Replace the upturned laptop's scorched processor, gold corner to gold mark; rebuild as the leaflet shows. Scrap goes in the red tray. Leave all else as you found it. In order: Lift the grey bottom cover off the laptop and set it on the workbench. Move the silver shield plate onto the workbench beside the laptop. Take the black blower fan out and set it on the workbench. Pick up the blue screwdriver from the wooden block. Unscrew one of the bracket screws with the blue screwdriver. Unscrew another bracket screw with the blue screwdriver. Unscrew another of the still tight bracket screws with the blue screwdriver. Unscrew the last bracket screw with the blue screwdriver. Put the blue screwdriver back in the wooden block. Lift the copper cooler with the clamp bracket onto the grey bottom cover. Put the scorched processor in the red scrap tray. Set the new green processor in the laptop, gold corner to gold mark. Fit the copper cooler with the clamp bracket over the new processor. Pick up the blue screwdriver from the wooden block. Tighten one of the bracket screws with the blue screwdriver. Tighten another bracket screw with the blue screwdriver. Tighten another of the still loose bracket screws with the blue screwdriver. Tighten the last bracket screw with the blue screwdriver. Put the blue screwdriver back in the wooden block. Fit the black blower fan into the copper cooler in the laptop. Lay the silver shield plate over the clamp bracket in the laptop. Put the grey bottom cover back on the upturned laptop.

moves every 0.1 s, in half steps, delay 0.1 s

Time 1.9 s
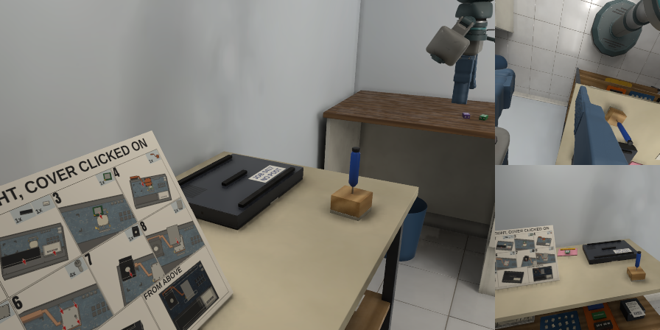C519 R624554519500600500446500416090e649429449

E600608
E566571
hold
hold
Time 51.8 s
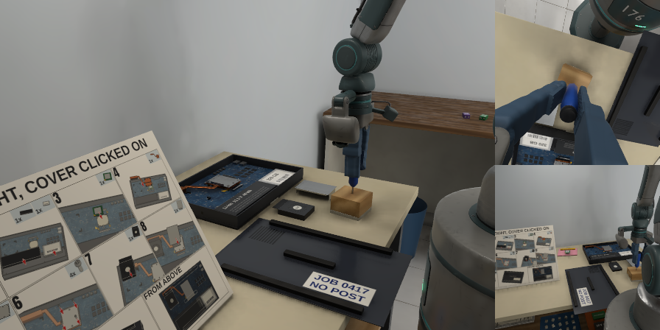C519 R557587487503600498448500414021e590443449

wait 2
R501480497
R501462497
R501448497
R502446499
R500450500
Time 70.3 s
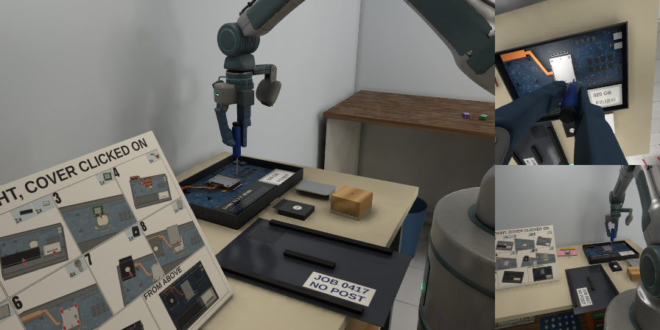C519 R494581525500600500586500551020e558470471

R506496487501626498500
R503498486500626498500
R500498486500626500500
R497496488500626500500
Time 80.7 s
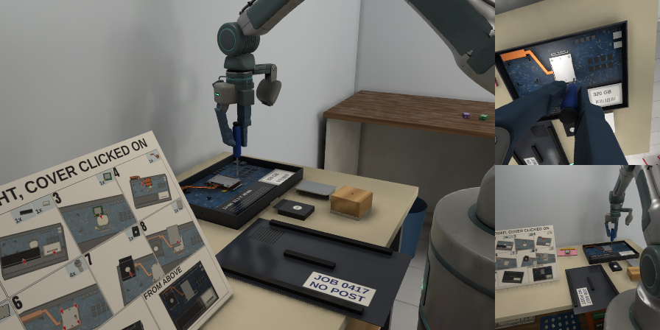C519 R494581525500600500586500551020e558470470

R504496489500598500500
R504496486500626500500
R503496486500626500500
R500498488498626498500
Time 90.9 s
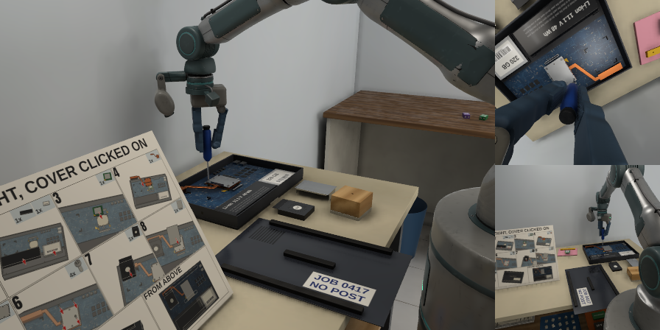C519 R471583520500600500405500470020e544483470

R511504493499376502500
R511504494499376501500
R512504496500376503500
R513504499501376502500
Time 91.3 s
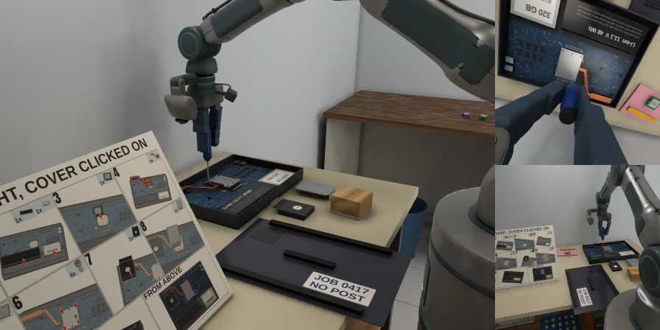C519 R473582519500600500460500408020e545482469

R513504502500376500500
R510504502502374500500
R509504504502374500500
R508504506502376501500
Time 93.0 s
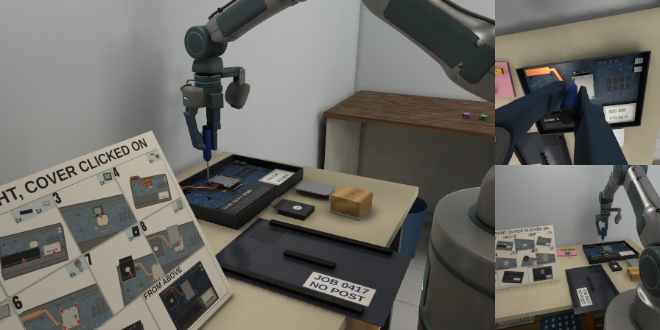C519 R476582522500600500582500557020e547481471

hold
R501490498
hold
hold
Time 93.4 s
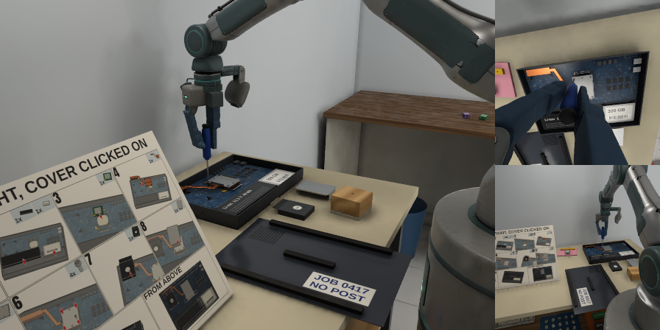C519 R475581522500600500582500557020e547481471

hold
R503498495500548500500
R507496490500598500500
R505496487501626498500
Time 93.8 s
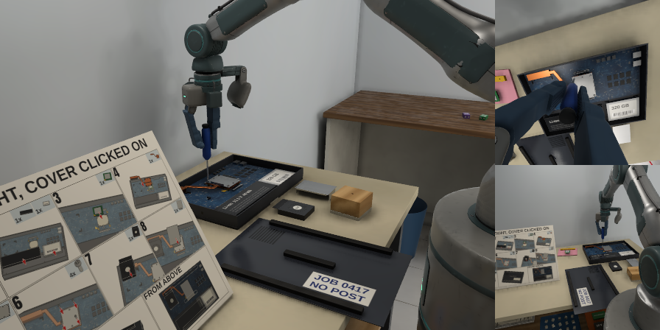C519 R475582522500600500592500539020e547480471

R504496487499626498500
R499498488498626498500
R497498490500626500500
R495496491500626500500
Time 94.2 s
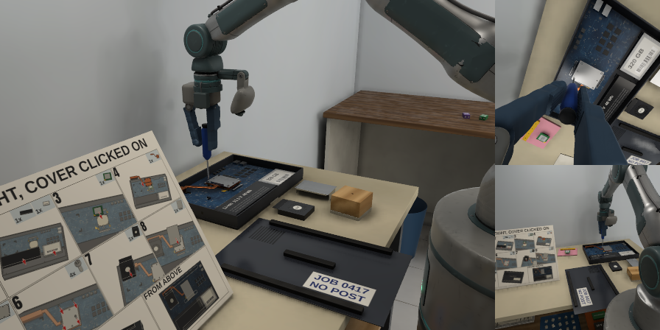C519 R476581520500600500589499454020e547479469

R494496492500626500500
R493496493500626500500
R491498495501626498500
R491498497501626498500
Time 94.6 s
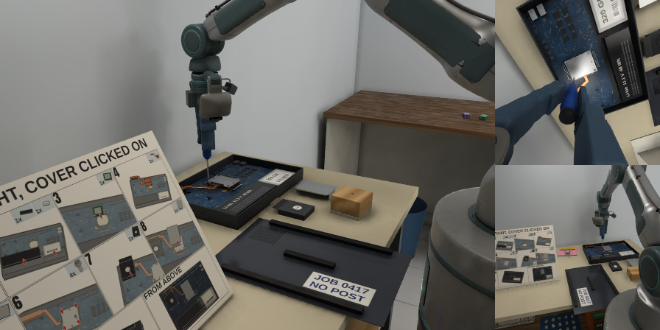C519 R474581519500600500522500402020e547480469

R492498499500626500500
R492498503500628500500
R494496506500628500500
R495498508502628499500
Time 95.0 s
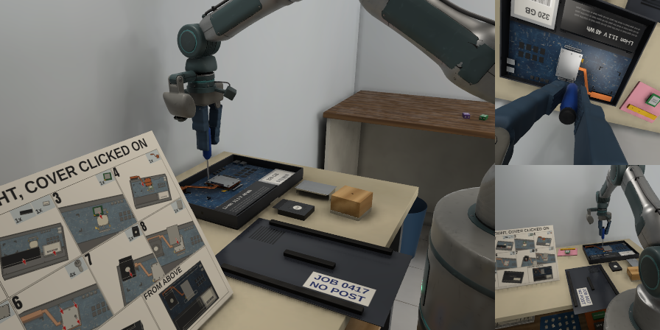C519 R472581519500600499438500421020e545481469

R496496507503626500500
R497498508503626499500
R501498509502626501500
R505498509500628500500
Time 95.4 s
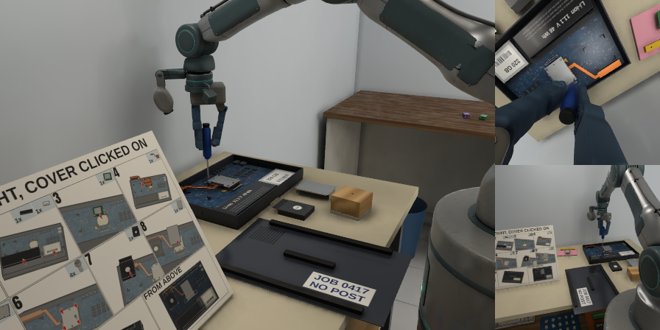C519 R471581521500600500400500497020e545483470

R507496507500628500500
R507496508502626499500
R508500507502618499500
R506504503501576499500
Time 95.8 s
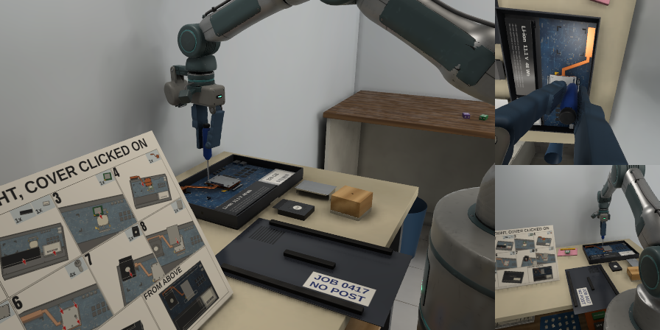C519 R472581523500600500434500575020e545484471

R503506500500522500500
R498506495500454500500
R497504494500406500500
R497504491499378502500
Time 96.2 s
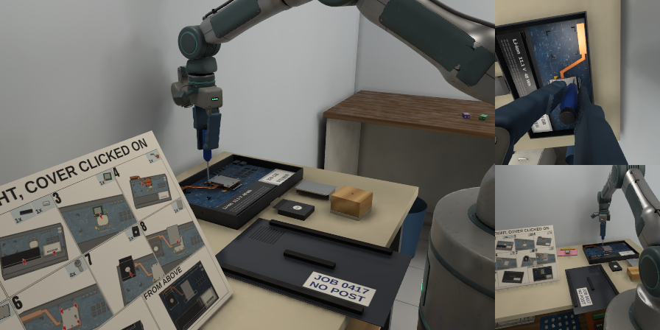C519 R472582523500600500436500577020e545484471

R497504489499372501500
R500504488499372503500
R502504487500372500500
R505504489500372500500
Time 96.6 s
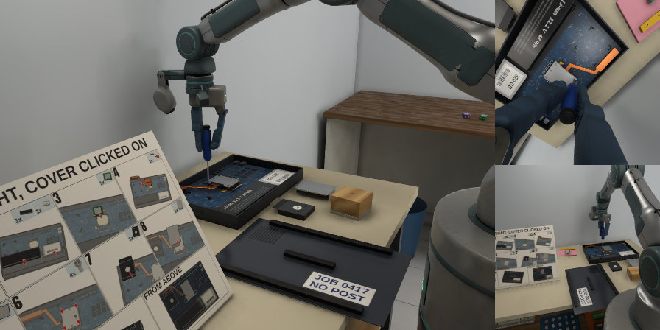C519 R471582521500600500400500501020e544484470

R505504488500370500500
R510504491499372502500
R510504492500372500500
R511504494500372500500
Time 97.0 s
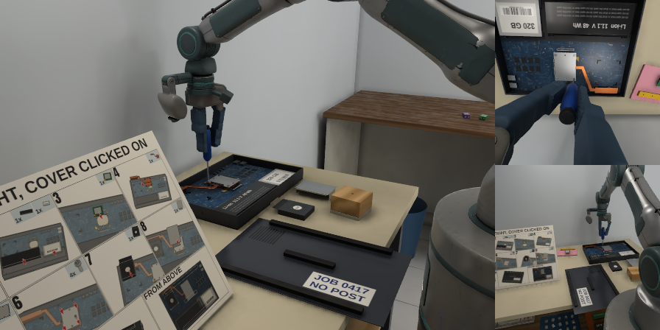C519 R472582519500600500436500423020e545482469

R512504497500370500500
R513504499500372500500
R512504500500372500500
R512504503502372500500
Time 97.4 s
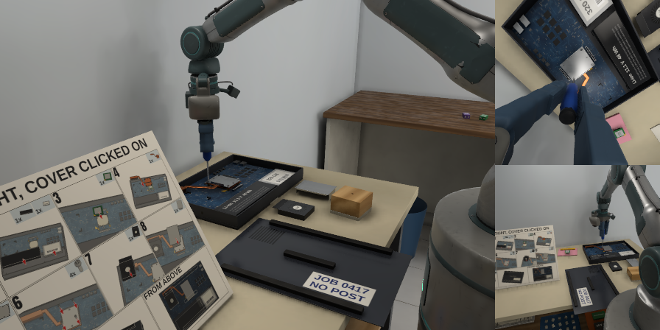C519 R474582519500600499518499402020e546481469

R511504505502370501500
R509504508500372500500
R508504510500372500500
R504504509501372502500
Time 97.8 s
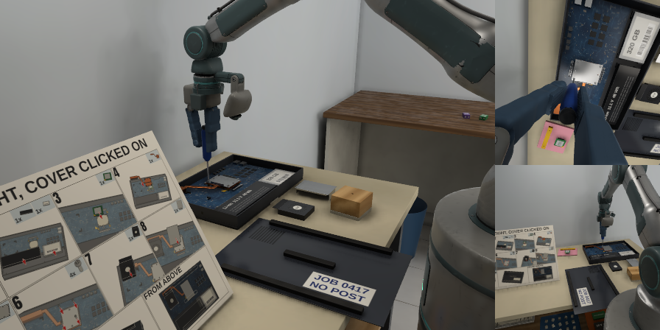C519 R476582520500600499587499451020e547480470

R504504509503372501500
R499504508502372502500
R500504508502380502500
R498498506501420502500
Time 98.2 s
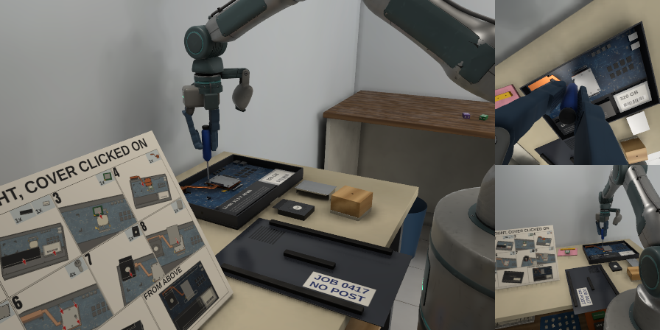C519 R476582522501600499593500536020e547481471

R499492502502466501500
R501490498
hold
hold
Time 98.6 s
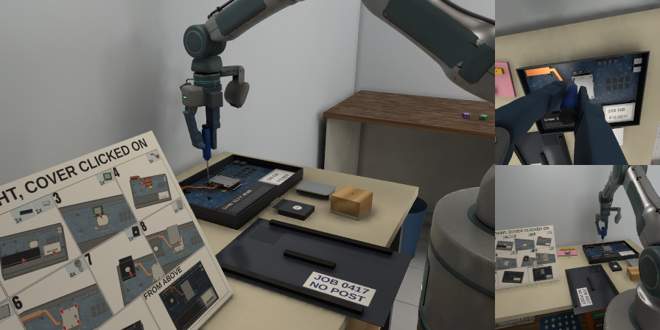C519 R475582522500600500582500557020e547481471

hold
hold
R503496495500548500500
R504496491500598500500
R504496489500626500500
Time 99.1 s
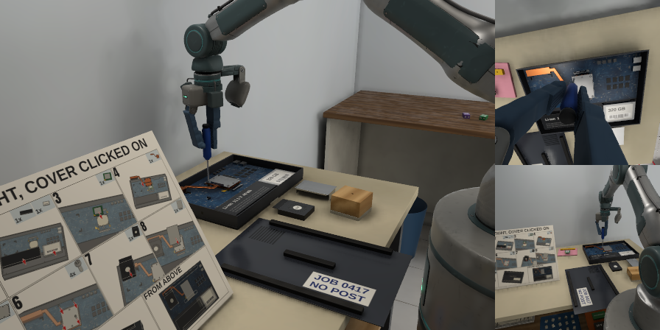C519 R476581522500600500587500549020e547480470

R502498488500626500500
R499496488500626498500
R498496488500626498500
R496496491499626498500
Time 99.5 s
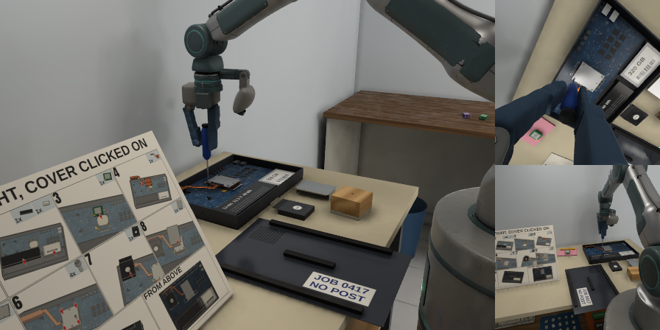C519 R476581520500600500594500465020e547479469

R495498492500626500500
R491498494500626500500
R491498495500626500500
R490496499500628500500
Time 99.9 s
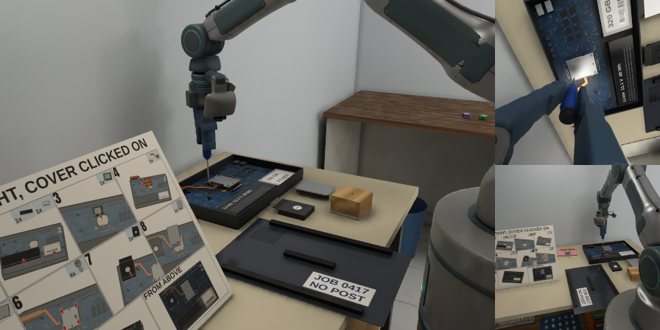C519 R474581519501600500533499405020e547480469

R492498499502628500500
R492498503502626500500
R493496505500626500500
R494496506500626500500
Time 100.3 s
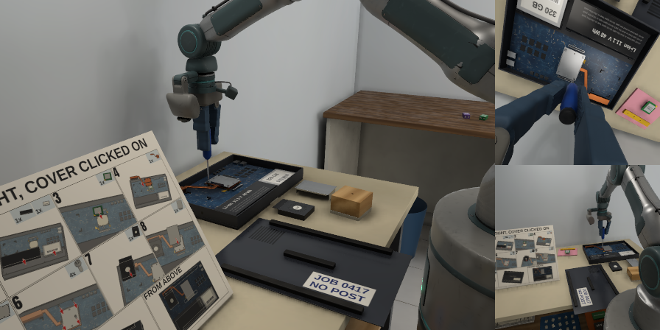C519 R472581519500600500448500415020e545481469

R497498508500628500500
R499498509501628498500
R501498509501628498500
R503496508502626500500
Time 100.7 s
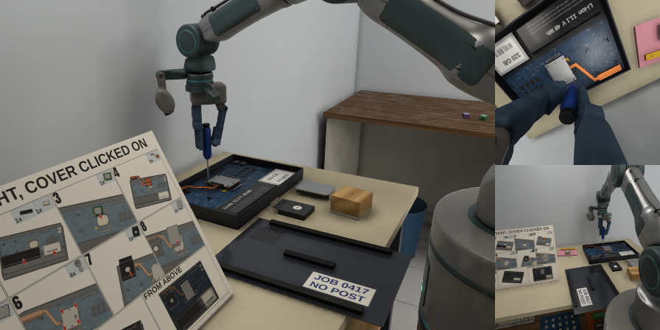C519 R471581521500600499401500487020e545483470

R507496509502626500500
R509496508502626499500
R508500507502618499500
R506504503501576499500
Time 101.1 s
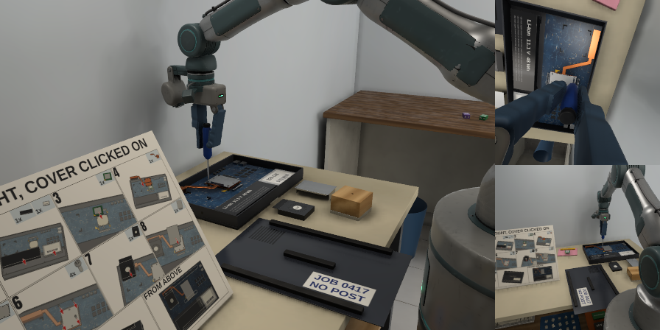C519 R472581523500600500426500568020e545484471

R503506500500522500500
R498506495500454500500
R497506494499404502500
R496504492500378500500
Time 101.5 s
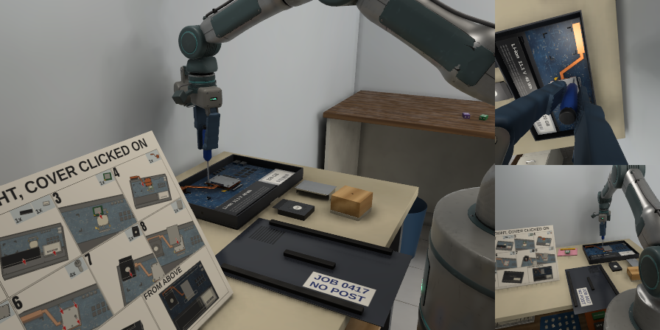C519 R472582523500600500443500582020e545484471

R496504490499374501500
R500504488501372502500
R502504489501372502500
R505504487500372502500
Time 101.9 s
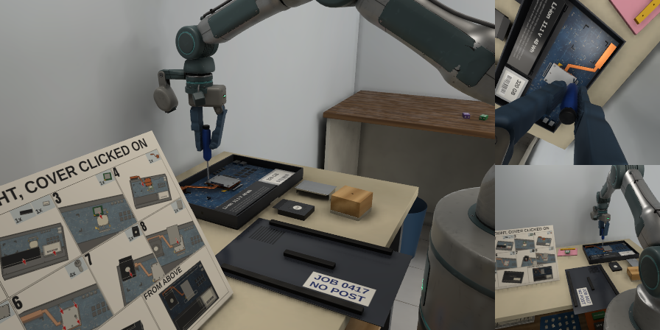C519 R471582521500600500401500511020e544484471

R505504490500372500500
R508504490500370500500
R510504492500370500500
R511504494500372500500
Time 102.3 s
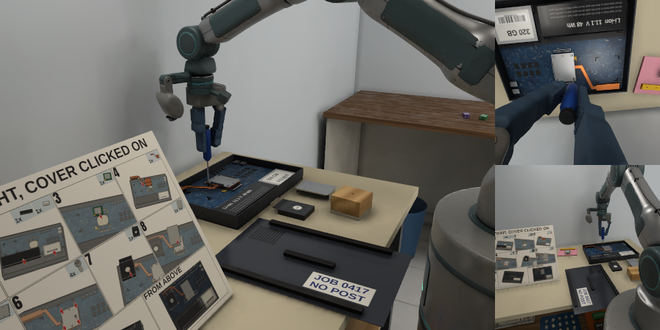C519 R472582519500600500428500431020e545483470

R512504497500372500500
R513504499500372500500
R512504500500372500500
R512504503500372500500
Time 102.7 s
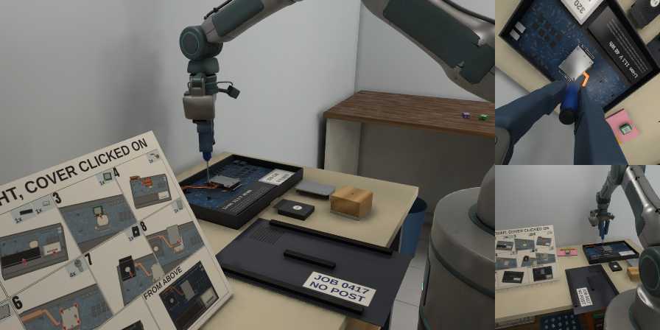C519 R474582518500600499508499400020e546481469

R511504505502372501500
R509504508502372501500
R509504508501372501500
R506504508501372502500
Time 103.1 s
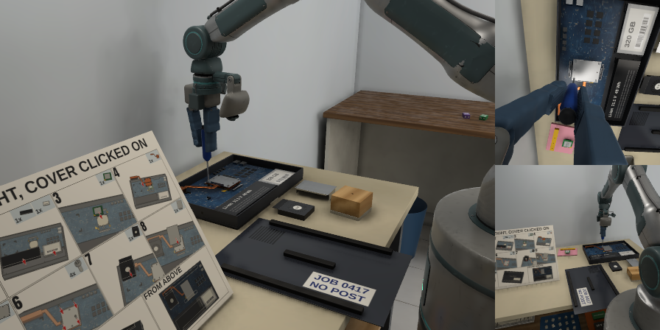C519 R475582520500600499581500442020e547480470

R504504509501372502500
R500504510502372500500
R498504508502380500500
R499498504502420501500
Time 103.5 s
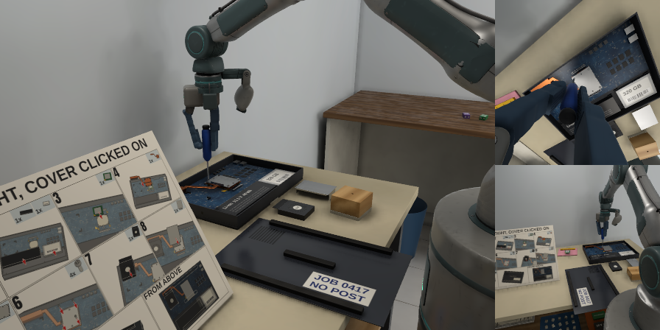C519 R476582522500600499597500526020e547481471

R502492501502464501500
R503490499
hold
hold
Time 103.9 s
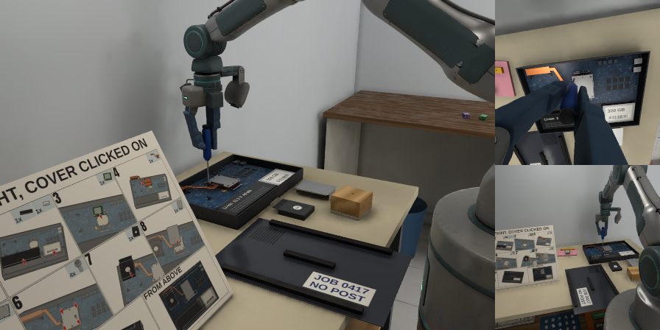C519 R476582522501600500581500558020e547481471

R501498498500502500500
hold
R501496498
hold
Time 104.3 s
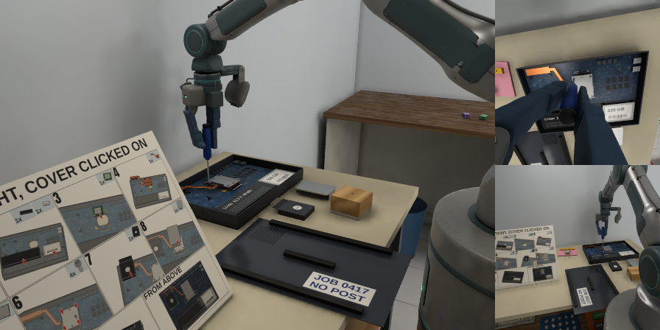C519 R476582522501600500582499557020e547481471

hold
R503496495499548502500
R504496491500598500500
R505496487500626500500
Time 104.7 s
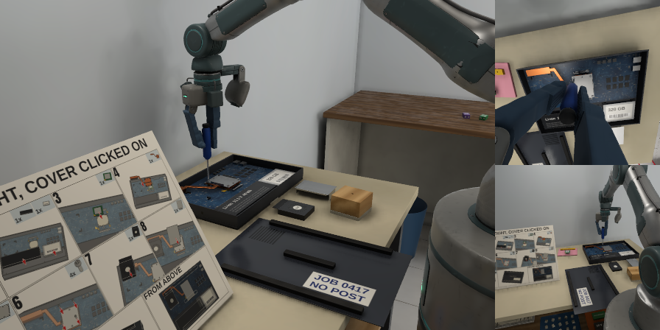C519 R476581522500600500587500549020e547480471

R502498486501626498500
R499498488500626500500
R496496488500626498500
R495496491499626498500
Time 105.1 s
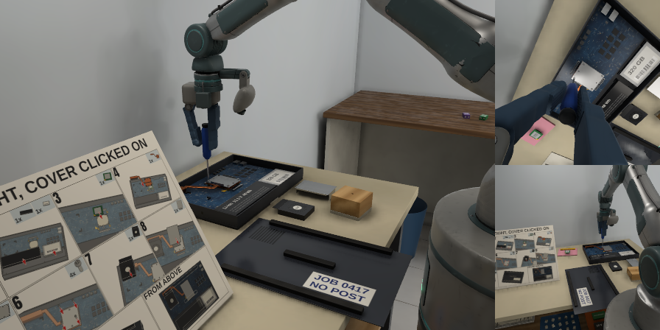C519 R476581520500600500593500465020e548479469

R493498493500626500500
R491498494500626500500
R491498495500626500500
R491496497500626500500
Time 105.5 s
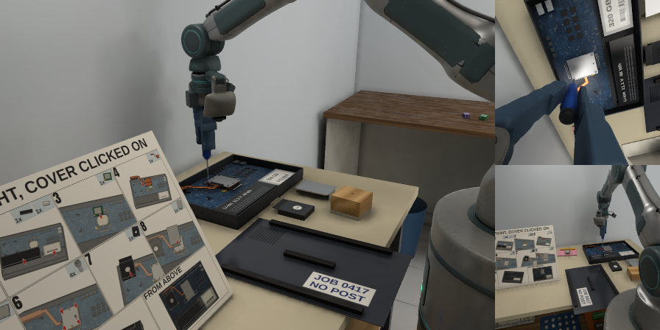C519 R474581519500600500533500405020e547480469

R492498499500628500500
R492496503500628500500
R494498506500626500500
R495498508502626499500
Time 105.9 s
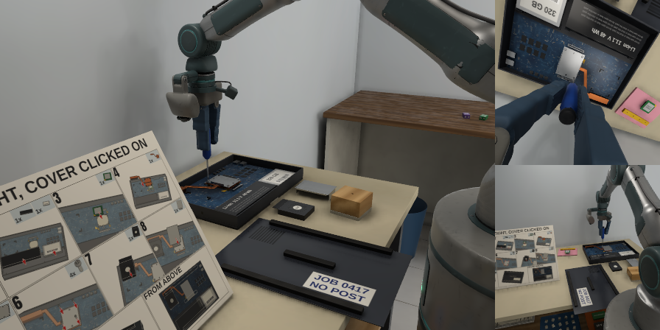C519 R472581519500600499447499415020e546481469

R497498508501626499500
R499496509500628500500
R501496509500628500500
R505496509500626500500
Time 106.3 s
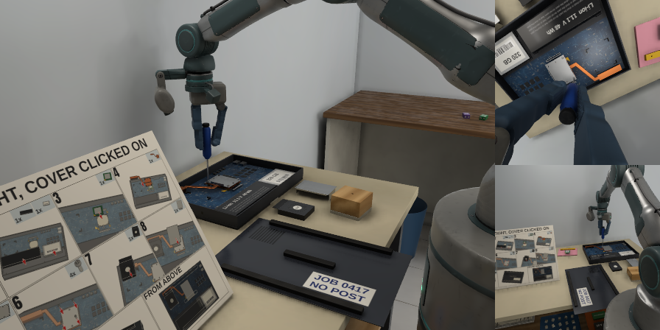C519 R471581521500600500401500486020e545483470

R507498507502626498500
R509498508502626499500
R508500507502620499500
R507502505500576500500
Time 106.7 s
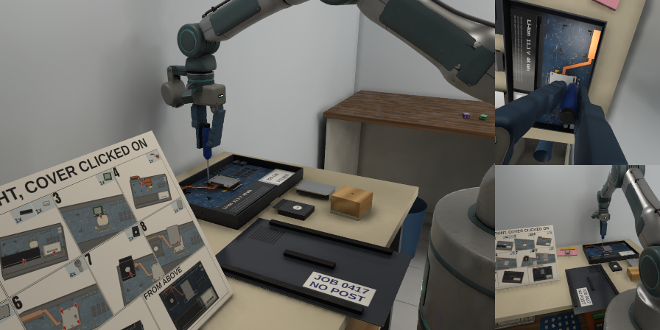C519 R472581523500600500426500567020e545484471

R503508500500522500500
R498506495500454500500
R495506493500404500500
R494504491500378503500
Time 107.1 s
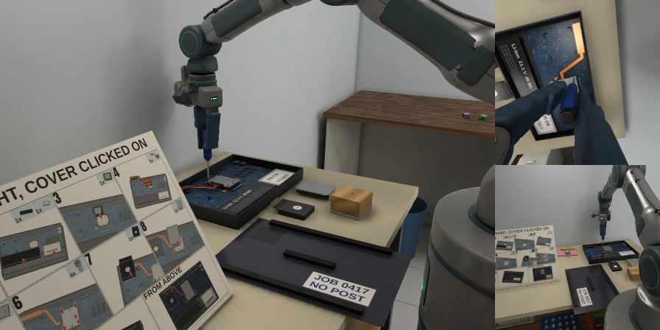C519 R472582523500600500443500582020e545484471

R496504490500372503500
R498504489499372503500
R500504487500372500500
R503504488500372502500
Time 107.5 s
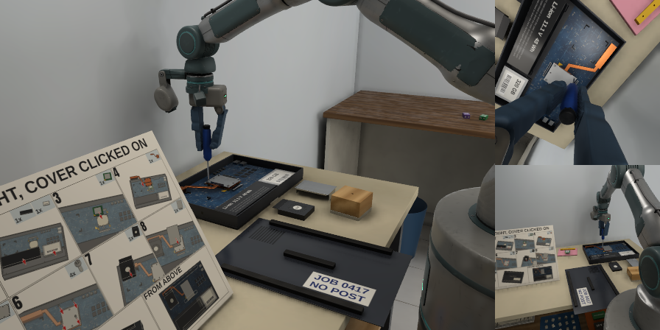C519 R471582521500600500401500511020e544484471

R505504489500372502500
R508504490499372502500
R510504492500372500500
R511504494500372500500
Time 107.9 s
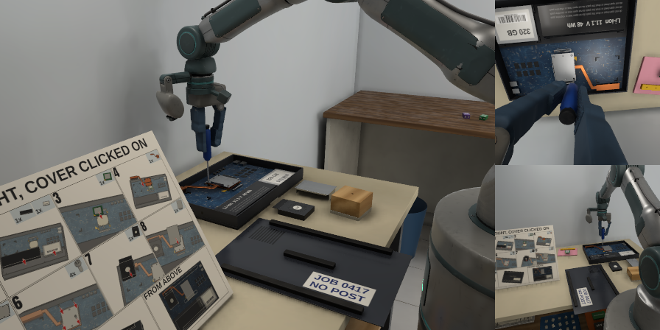C519 R472582519500600500428500430020e545483470

R511504495500372500500
R512504498500372500500
R512504500500372502500
R512504503500372502500
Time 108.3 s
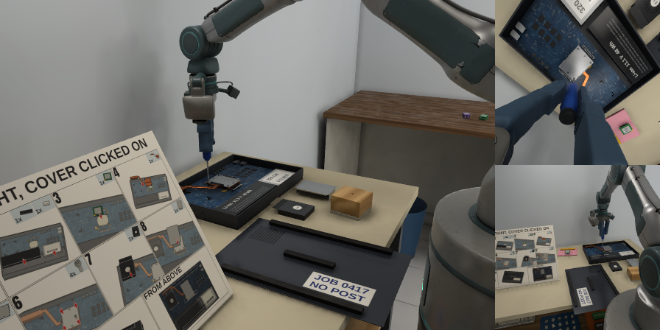C519 R474582518500600500508500400020e546481469

R511504505500372500500
R508504507502372501500
R507504507501372501500
R506504508501372502500
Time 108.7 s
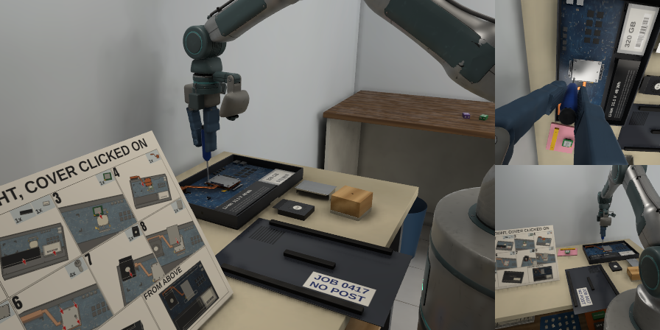C519 R475582520500600499582499442020e547480470

R504504509503372501500
R500504510502372502500
R500504508502380502500
R498498506501420502500
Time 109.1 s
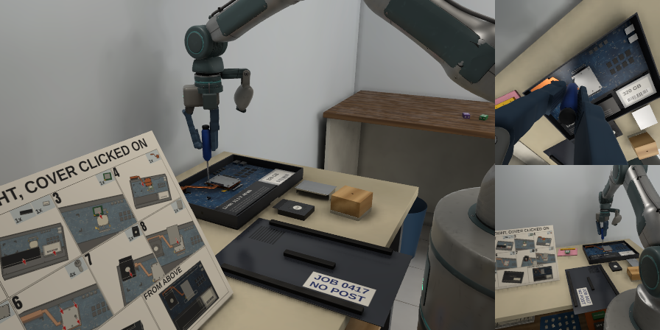C519 R476582521500600499597500526020e547481471

R499492502502466501500
R500490500
R501490498
hold
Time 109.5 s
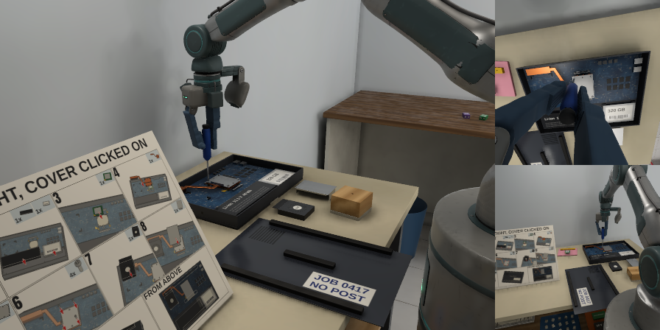C519 R475582523500600500582500558020e547481471

hold
hold
R503498495500550500500
R504496491500598500500
